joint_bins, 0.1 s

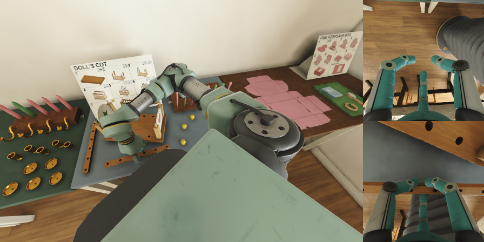R joints 76 24 -96 122 -141 105 33, 364 -60 58, 0 0 -100, -84 -54 0, 23, tips 0 -20 146, 13 4 146, -22 12 147. L joints 119 74 -92 123 -120 137 -89, 340 370 325, 0 0 -100, 0 -100 0, 38, tips 0 27 147, 23 -14 147, -23 -13 147. Torso joints 363. Base. Head -46 54. Camera 76 -50 607, 40 -42 -81, -72 -70 0

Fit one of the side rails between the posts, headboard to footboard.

136 129 135 129 137 134 129 15 128 128 128 128 128 128 128 128 128 128 128 128 128 128 128 128 68 128 128 128 128 128 128 128 128 128 128 128 128 128 128 128
